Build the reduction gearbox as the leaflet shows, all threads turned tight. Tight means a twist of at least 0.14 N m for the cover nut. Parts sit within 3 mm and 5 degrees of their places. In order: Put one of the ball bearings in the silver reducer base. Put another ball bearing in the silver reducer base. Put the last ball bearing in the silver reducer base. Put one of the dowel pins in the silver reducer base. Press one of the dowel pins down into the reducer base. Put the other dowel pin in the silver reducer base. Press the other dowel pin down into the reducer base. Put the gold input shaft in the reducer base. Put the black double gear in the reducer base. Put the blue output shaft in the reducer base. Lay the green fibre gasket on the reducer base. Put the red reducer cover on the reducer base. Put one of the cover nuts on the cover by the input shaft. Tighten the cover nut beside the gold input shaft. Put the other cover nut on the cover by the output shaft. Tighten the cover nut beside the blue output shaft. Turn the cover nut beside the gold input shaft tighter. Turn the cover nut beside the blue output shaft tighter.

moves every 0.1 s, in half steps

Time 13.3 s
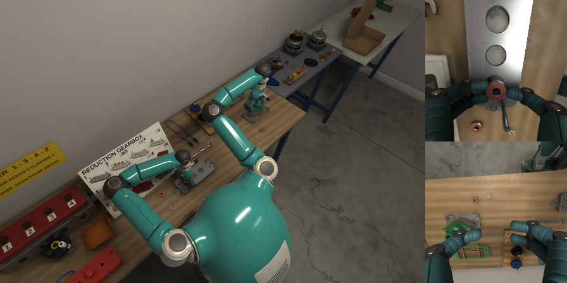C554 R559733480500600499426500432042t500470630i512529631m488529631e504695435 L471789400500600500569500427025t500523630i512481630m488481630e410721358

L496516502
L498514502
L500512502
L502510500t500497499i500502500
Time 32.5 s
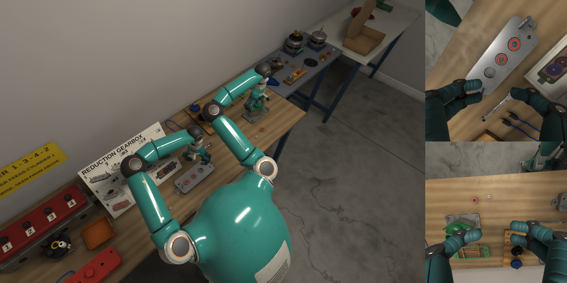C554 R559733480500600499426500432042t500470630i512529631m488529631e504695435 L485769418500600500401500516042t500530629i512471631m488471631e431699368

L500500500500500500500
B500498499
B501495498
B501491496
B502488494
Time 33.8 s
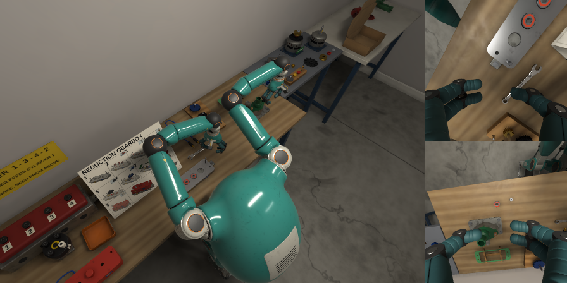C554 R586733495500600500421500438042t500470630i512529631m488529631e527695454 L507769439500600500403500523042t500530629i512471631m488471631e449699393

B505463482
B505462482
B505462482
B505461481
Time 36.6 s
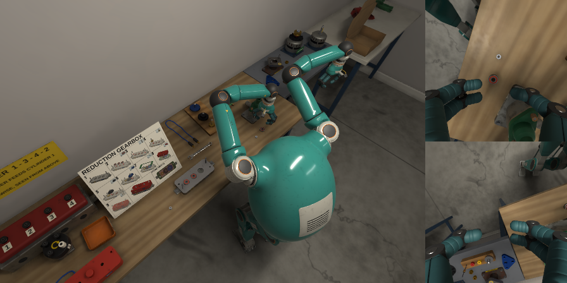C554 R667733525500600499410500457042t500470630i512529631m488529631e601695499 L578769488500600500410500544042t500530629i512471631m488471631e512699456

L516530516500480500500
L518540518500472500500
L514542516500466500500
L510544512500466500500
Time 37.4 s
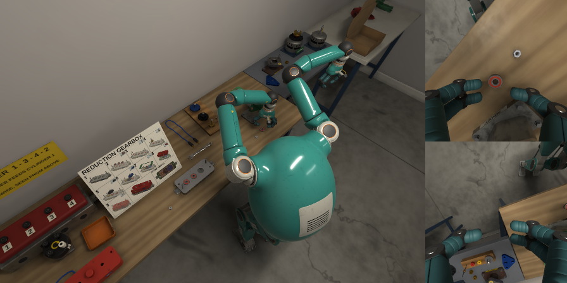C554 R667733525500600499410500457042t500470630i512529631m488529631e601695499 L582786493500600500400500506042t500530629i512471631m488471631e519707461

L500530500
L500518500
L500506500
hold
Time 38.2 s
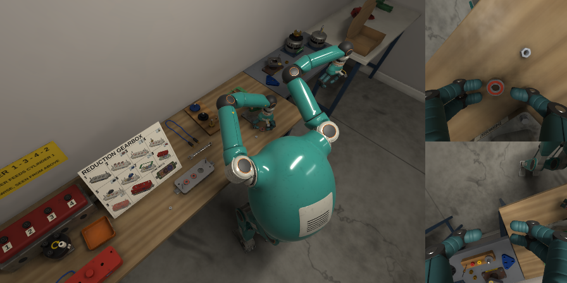C554 R667733525500600499410500457042t500470630i512529631m488529631e601695499 L582794494500600500400500502042t500530629i512471631m488471631e520711462

L500528502
L500516500
L500506500
hold
Lt500495500i500504500m500504500
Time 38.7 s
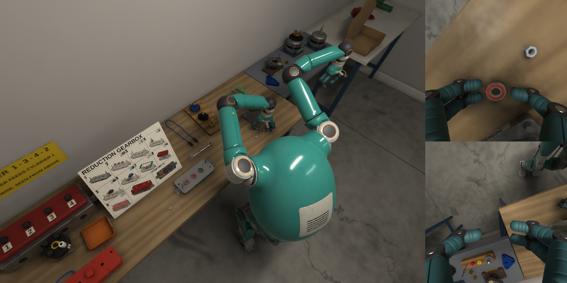C554 R667733525500600499410500457042t500470630i512529631m488529631e601695499 L583798495500600500400500502042t500530629i512471630m488472630e520713463

Lt500494500
Li500505500m500505500
Li500505500m500504500
Lt500498500m500504500
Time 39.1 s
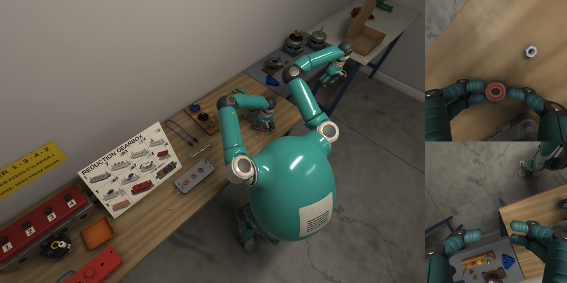C554 R667733525500600499410500457042t500470630i512529631m488529631e601695499 L583798495500600500400500502032t500525629i512476630m488476630e520713463

Li500504501m500504501
Lt500497501i500504501m500504501
Li500504501m500504501
Lt500501500i500500501m500505500
Lt500500499i500501499m500501499
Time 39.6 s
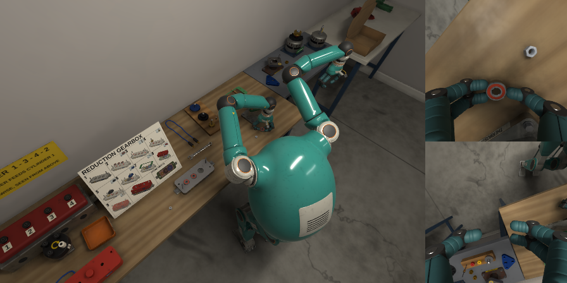C554 R667733525500600499410500457042t500470630i512529631m488529631e601695499 L583798495500600500400500502026t500524630i512480631m488482631e520713463

Lt500497499i500502499m500501499
Lt500496499
Lt500496499i500503500m500502500
Li500503499m500503499
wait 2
Rt500499502i500502502m500502502
Rt500490510i500511510m500511510
Rt500473516i500528516m500528516
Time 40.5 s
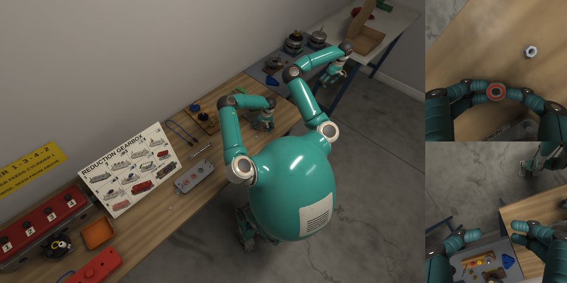C554 R667733525500600499410500457048t500467633i512532634m488532634e601695499 L583798495500600500400500502025t500523629i512480630m488481630e520713463

Rt500464514i500533514m500533514
Rt500467506i500528507m500528507
Rt500480500i500515501m500515501
Ri500510499m500510499
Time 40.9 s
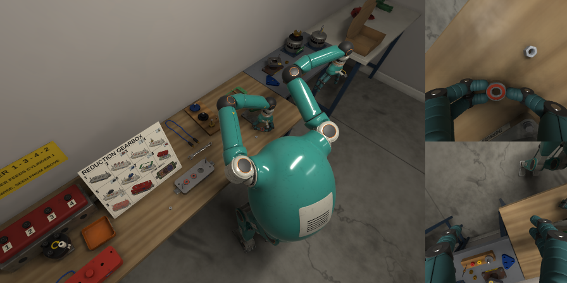C554 R667733525500600499410500457124t500427646i512568648m488568648e601695499 L583798495500600500400500502025t500523629i512480630m488481630e520713463

hold
hold
Rt500508500i500491500m500491500 L500486500
Rt500512500i500488500m500488500 L500470500
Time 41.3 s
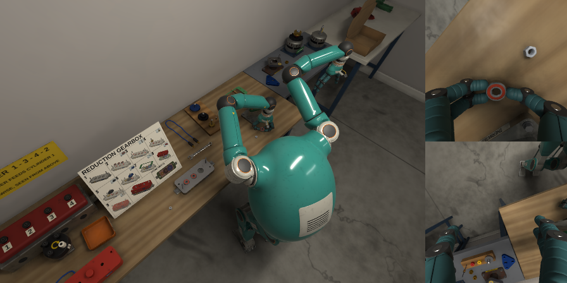C554 R667733525500600499410500457126t500425646i512574647m488574647e601695499 L583798495500600500400500502025t500523629i512480630m488481630e520713463

Rt500511499i500489499m500489499 L500452500
Rt500508499i500490499m500490499 L498442500
Rt500507500i500489500m500489500 L500430500
Rt500506500i500488500m500488500 L500426500
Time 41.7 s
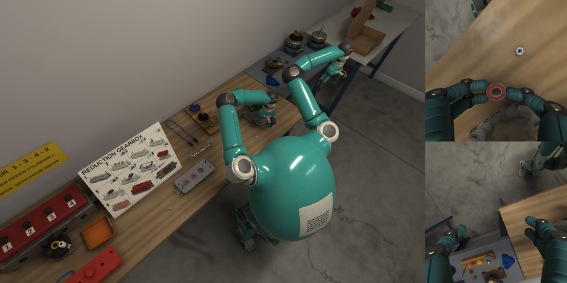C554 R667733525500600499410500457102t500439645i512558647m488558647e601695499 L582787495500600500400500502025t500523629i512480630m488481630e519706461

Rt500506500i500488500m500488500 L500434500
Rt500507500i500488500m500488500 L500452500
Rt500508500i500488500m500488500 L500472502
Rt500508500i500488500m500488500
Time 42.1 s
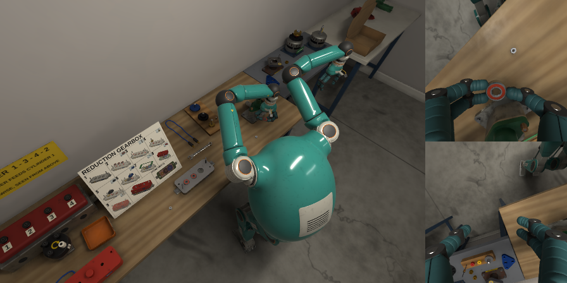C554 R667733525500600499410500457076t500448646i512542647m488542647e601695499 L582774495500600500400500502025t500523629i512480630m488481630e518701459

Rt500509500i500488500m500488500
Rt500509500i500488500m500488500
Rt500509500i500488500m500488500
Rt500511500i500488500m500488500 B500501503
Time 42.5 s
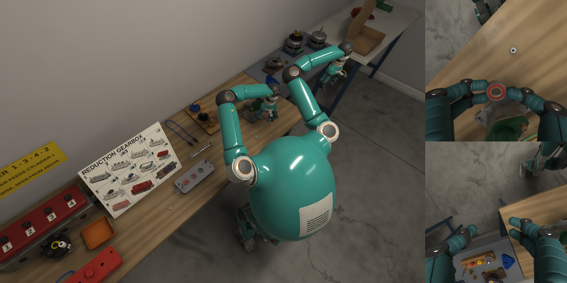C554 R667733525500600499410500457052t500459646i512528647m488528647e601695499 L582774495500600500400500502025t500523629i512480630m488481630e519701459

Rt500512500i500489500m500489500 B500505511
Rt500512500i500495500m500495500 B500512524
Rt500513500i500496500m500496500 B499518538
Ri500499500m500499500 B498524551
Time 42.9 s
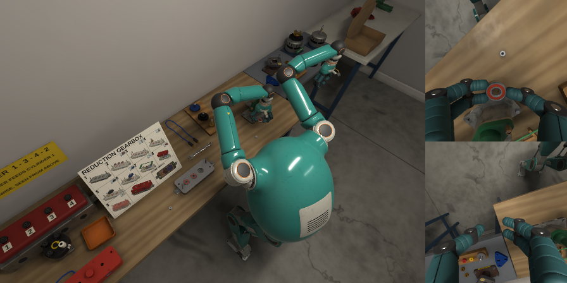C554 R655734528500600499413500451028t500473646i512519647m488519647e590695497 L572774492500600500400500496025t500523629i512480630m488481630e511701452

Rt500508498i500492498m500492498 B498528560
Rt500503500i500499500m500499500 B498532567
Rt500508497i500494498m500494498 L500500498 B498534573
Rt500518493i500488495m500488495 B497535575
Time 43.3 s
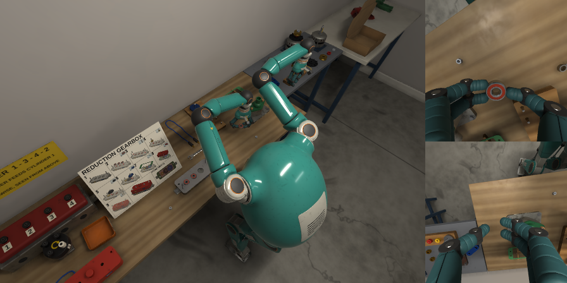C554 R615734530500600499424500435016t500481645i512514646m488514646e558695487 L541774478500600500403500476025t500523629i512480630m488481630e489701427

Rt500501501i500502501m500502501 B497535575
Rt500495503i500506502m500506502 B497533572
B498530567
B498527558
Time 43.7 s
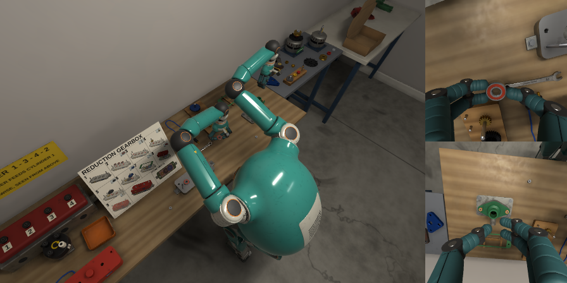C554 R573733523501600500440500420015t500483645i512515646m488515646e526695469 L512774457500600500410501456025t500523629i512480630m488481630e471701396

B499522548
B499517536
B500510523
B500504510
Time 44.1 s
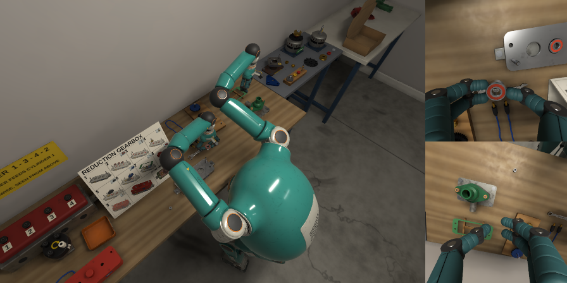C554 R551733516501600500449500414017t500482646i512516646m488516646e511695457 L498774443500600501416501446025t500523629i512480630m488481630e465701378

hold
hold
hold
hold
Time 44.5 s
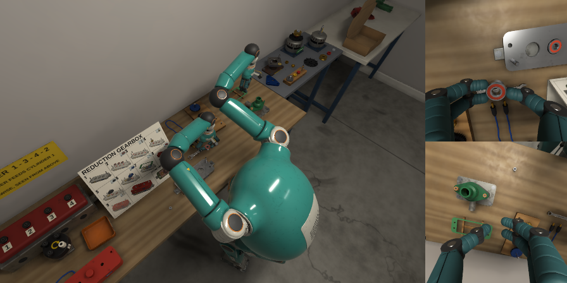C554 R551734517501600500449500414017t500482646i512516646m488516646e511695457 L498774443500600500416500446025t500523629i512480630m488481630e465701378

hold
hold
hold
L510488482500516500500
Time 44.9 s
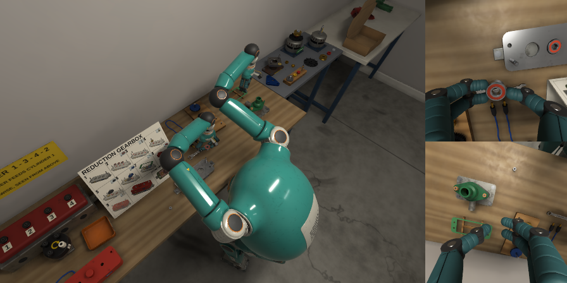C554 R551733517501600500449500414017t500482646i512516646m488516646e511695457 L498774443500600500415500447025t500523629i512480630m488481630e465701378

L517478462500534500500
L513478446500552500500
L503490440500566500500
L491500442500572498500
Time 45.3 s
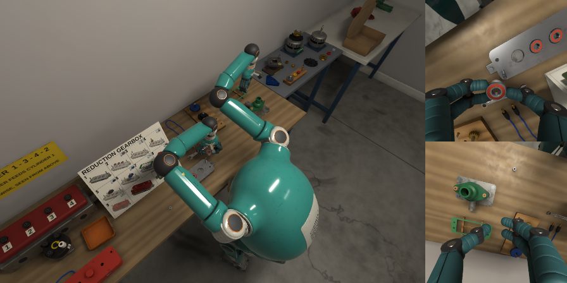C554 R551733516500600500449500414017t500482646i512516646m488516646e511695457 L500771431500600501401500485025t500523629i512480630m488481630e460698371

L481508448498574498500
L471514455498574500500
L467520461500572500500
L467532467500574500500
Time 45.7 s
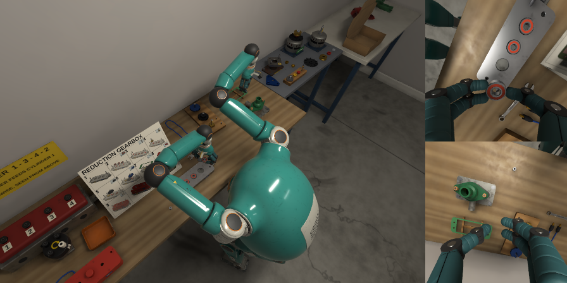C554 R551733516500600500449500414017t500482646i512516646m488516646e511695457 L494774422500600501408500539025t500523629i512480630m488481630e452703363

L467544473500572500500
L476552482498558500500
L488554492498542500500
L498544498500524500500
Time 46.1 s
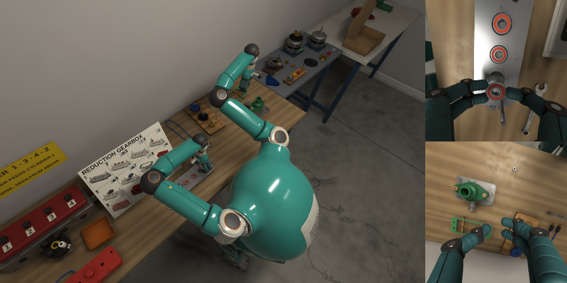C554 R551733516501600500449500414017t500482646i512516646m488516646e511695457 L490785419500600500429501571025t500523629i512480630m488481630e447711359

L500532500
L500518500e500502502
L500506500500500500500
hold
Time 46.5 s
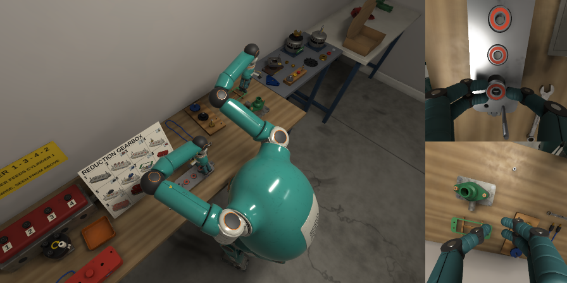C554 R551733516501600500449500414017t500482646i512516646m488516646e511695457 L490788419500600500431500572025t500523629i512480630m488481630e447713360

hold
L500508498
L500516498
L500518498
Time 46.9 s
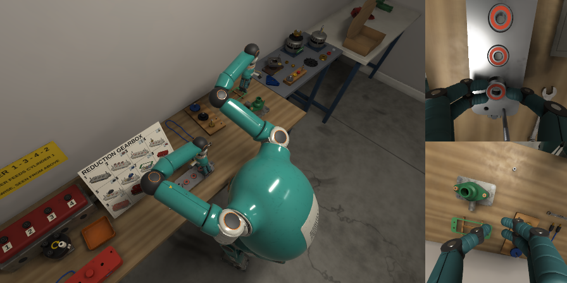C554 R551733516501600500449500414017t500482646i512516646m488516646e511695457 L489790418500600500430500572025t500523629i512480630m488481630e447714360

L500514500
L500512500
L500510500m500502499
L500506500t500499500i500501500m500501500
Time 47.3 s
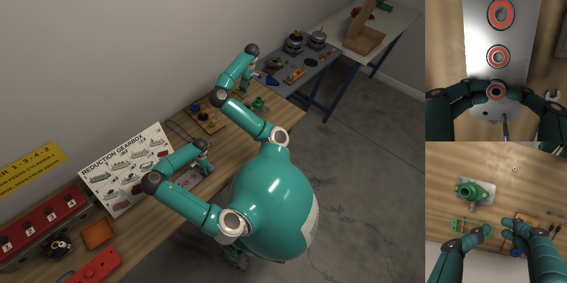C554 R551733516501600500449500414017t500482646i512516646m488516646e511695457 L489793418500600500430500572025t500523629i512480630m488481630e447716360

Lt500501500i500499500m500499500
Lt500503500i500498500m500498500
Lt500503500i500497500m500497500
hold
Li500497500m500497500
Lt500502501
Li500498501m500498501
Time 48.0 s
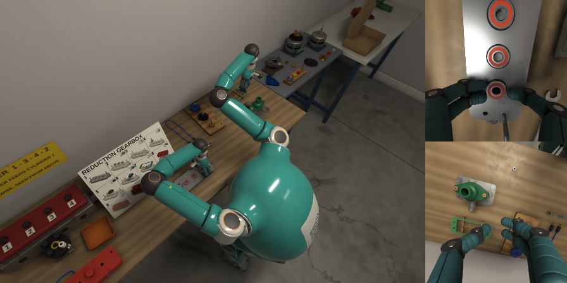C554 R551733516501600500449500414017t500482646i512516646m488516646e511695457 L489793418500600500431500572031t500525629i512477630m488478630e447716360

Lt500502501
Lt500502501
Lt500502501
Lt500502501
L500502500
L500494500m500499501
L500484500i500499501
L500478500t500499500m500499500
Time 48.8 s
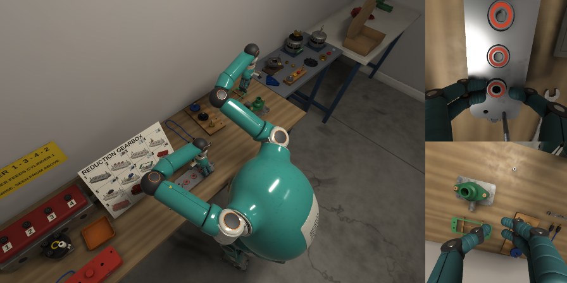C554 R551733516501600500449500414017t500482646i512516646m488516646e511695457 L489791418500600500430500572034t500528630i512476631m488477631e447715360

L500478500t500498500
hold
hold
Lt500499500
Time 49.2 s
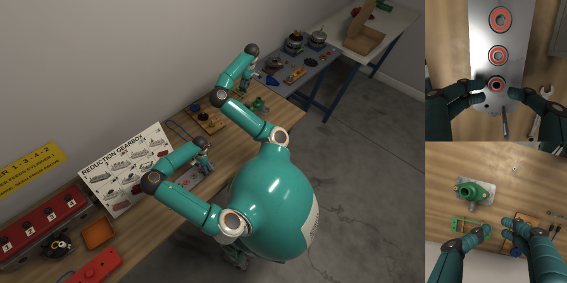C554 R551733516501600500449500414017t500482646i512516646m488516646e511695457 L489788418500600500430500572033t500526630i512476631m488476631e447713359

L500500500t500491500i500505500m500505500
Lt500489500
Lt500496500i500505500m500505500
Lt500499500i500505500m500505500
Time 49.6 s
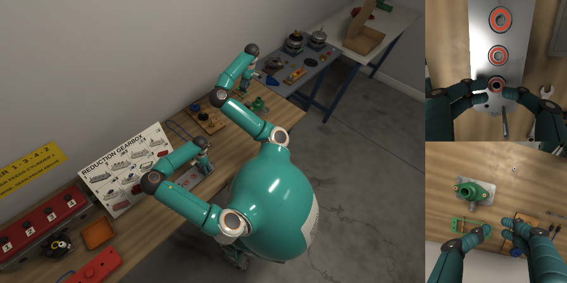C554 R551733516501600500449500414017t500482646i512516646m488516646e511695457 L489788418500600500430500572020t500518630i512481631m488481631e447713359

Lt500499500i500505500m500505500
Li500505500
Lt500500499i500501500m500501500
Lt500499499i500502499m500502499
Lt500498500i500501500m500501500
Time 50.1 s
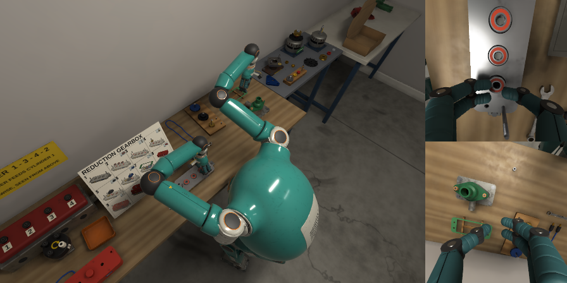C554 R551733516501600500449500414017t500482646i512516646m488516646e511695457 L489788418500600500430500572014t500516629i512486631m488486630e447713359

Lt500499499i500502499
L498504500t500498499i500503499m500503499
L498510502t500499500i500499500m500500501
L498516502i500499500m500499500
L498516502t500500501
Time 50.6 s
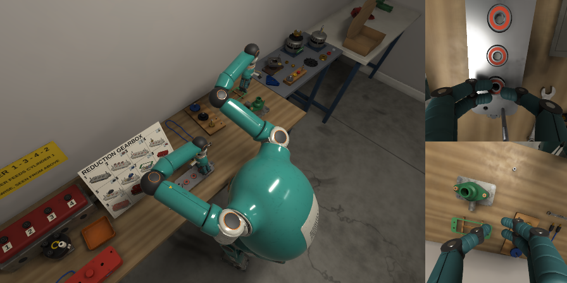C554 R551733516501600500449500414017t500482646i512516646m488516646e511695457 L489790419500600500430500572011t500515629i512486630m488487631e447714360

L500516500
L500518500
L500524500i500500501m500500502
L500528500t500501502
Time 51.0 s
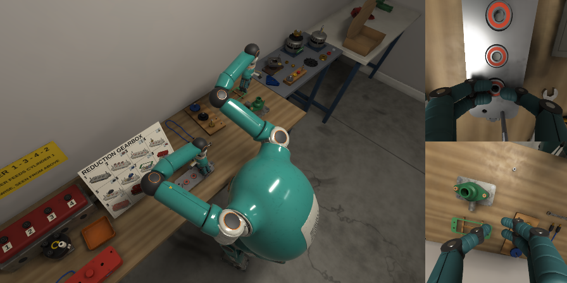C554 R551733516500600500449500414017t500482646i512516646m488516646e511695457 L489792419500600500430500572011t500514628i512486629m488486629e447716360

L500530498t500500501i500500501m500499501
L500534498t500498500i500501500m500501500
L500536498i500501501
hold
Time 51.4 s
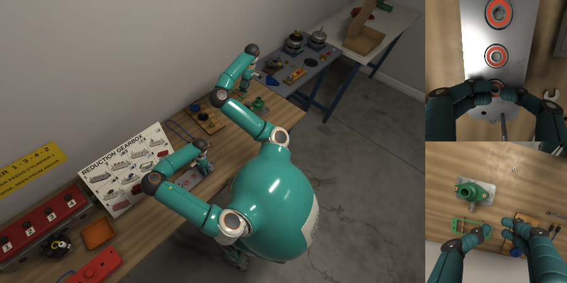C554 R551733516500600500449500414017t500482646i512516646m488516646e511695457 L489793419500600501430499572010t500514626i512487627m488487627e447716360

hold
L500512498m500500503
L500490498t500501503i500498503m500499503
L498468498t500505503i500495503m500495503
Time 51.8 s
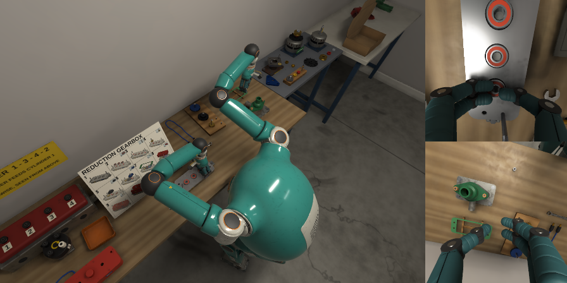C554 R551734517501600500449500414017t500482646i512516646m488516646e511695457 L489792419500600500430500572008t500513627i512487628m488487629e447716360

L498446494502498500500t500507502i500494502m500494502
L491434474502492500500e495454464
L481432450500484500500t500504501i500497501
L473438429500478500500
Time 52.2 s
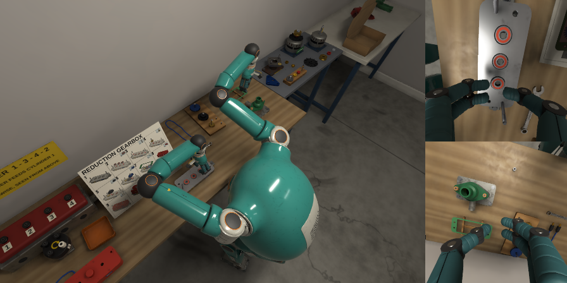C554 R551733516500600500449500414017t500482646i512516646m488516646e511694457 L488781415500600501428500569020t500519629i512482630m488482630e446707352

L468452413498476500500
L466456407498472500500
L466462407498468500500
L466466405500464498500
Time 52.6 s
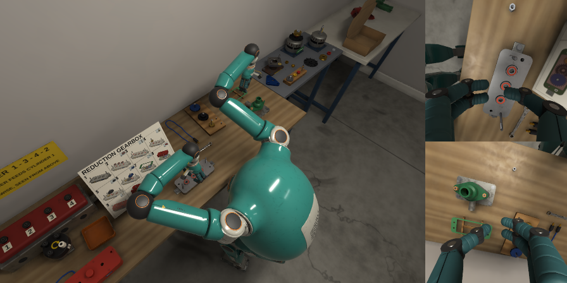C554 R551733516501600500449500414017t500482646i512516646m488516646e511695457 L480769394500600501414499551022t500520629i512481630m488481630e442702330

L466470407498464498500e510482380
L466472407498464500500
L466472409498464500500
L466470409498462500500
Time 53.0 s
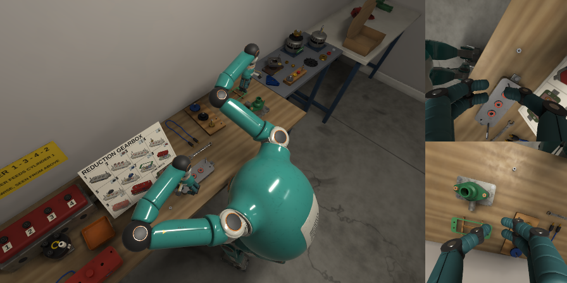C554 R551733516500600500449500414017t500482646i512516646m488516646e511695457 L474764376500600501404500529022t500520629i512481630m488481630e446700304

L466476409498462500500
L466476409498464500500
L464476407498464500500
L466476405498464500500
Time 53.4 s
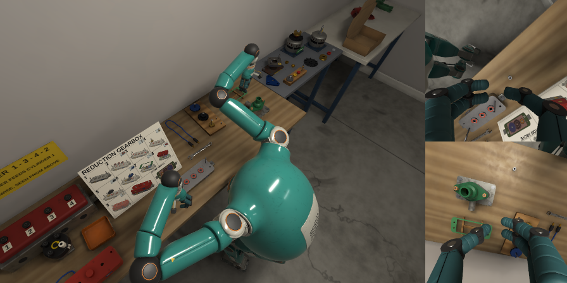C554 R551733516500600500449500414017t500482646i512516646m488516646e511695457 L465758354500600501400500499022t500520629i512481630m488481630e456703280

L464476403500466500500
L464474403500468500500
L464476403498470500500
L464478405498474500500
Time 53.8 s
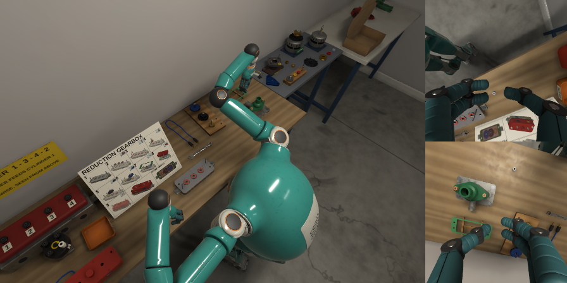C554 R551733516500600500449500414017t500482646i512516646m488516646e511695457 L458752333501600501403501474022t500520629i512481630m488481630e473708261

L464478409498480500500e561528453
L470482423498486502500e545528467
L479488444498492502500e532518479
L489494470498496500500
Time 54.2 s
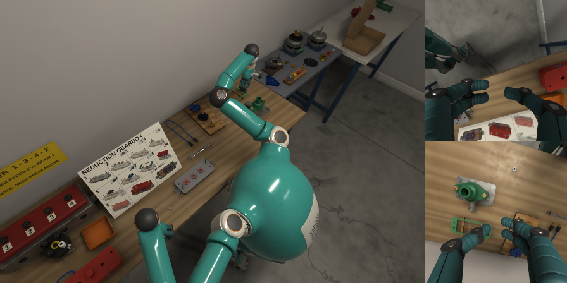C554 R551733516501600500449500414017t500482646i512516646m488516646e511695457 L452749316500600501407500464022t500520629i512481630m488481630e484714253

hold
L498500500
hold
hold
